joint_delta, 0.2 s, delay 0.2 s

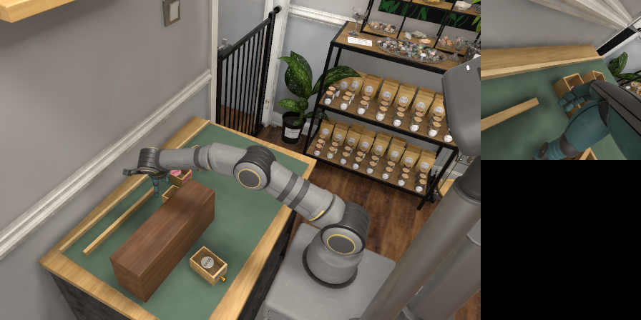R joints -3 61 4 52 -38 63 92, 644 -29 68, -2 10 -99, 33 -94 -10, 66, tips 12 0 105, 18 78 105, 3 78 106. Torso joints 480. Base. Camera 98 594 939, 29 -68 -68, -89 -45 7

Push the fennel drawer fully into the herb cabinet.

R532492510525500468425499t500500500i500501500m500500500 B500500500
